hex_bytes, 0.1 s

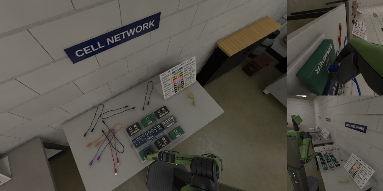R 54 1206 58, -41 68 61, -83 0 -56, 9, tips 15 30 124, 15 65 125, 7 43 71, -10 41 63. Base. Camera 2116, 2 91 42, 100 -2 0

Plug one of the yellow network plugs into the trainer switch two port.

7F47FE7AD800800800E80800800800800800800800800800800800800800800800
